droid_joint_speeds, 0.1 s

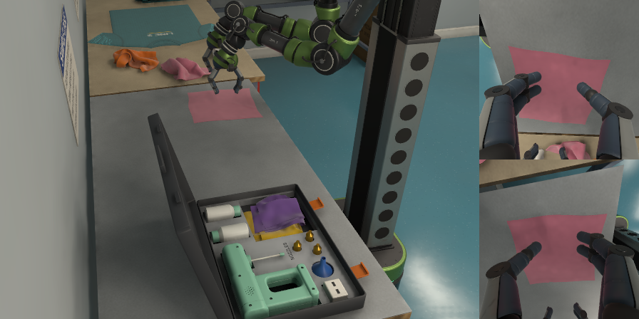R joints 26 -7 111 17 -69 154, 449 -369 113, -2 0 -100, -100 1 2, 54, tips 0 -36 145, 12 35 147, -12 35 146. L joints -51 18 81 -31 -74 -127, 459 -167 113, -2 0 -100, 100 -1 -2, 55, tips 0 37 145, 12 -35 147, -12 -35 147. Torso joints 726. Base. Camera 757 1422 884, -18 -81 -56, -98 21 0

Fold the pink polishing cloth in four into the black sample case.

[0.01, 0.00, 0.01, 0.01, -0.01, -0.01, 0.57, 0.000, 0.000, 0.000, 0.000, 0.000, 0.000, 0.000, 0.000, 0.000, 0.00, 0.00, 0.02, 0.00, -0.02, -0.01, 0.57, 0.000, 0.000, 0.000, 0.000, 0.000, 0.000, 0.000, 0.000, 0.000, -0.089, 0.000, 0.000, 0.00]
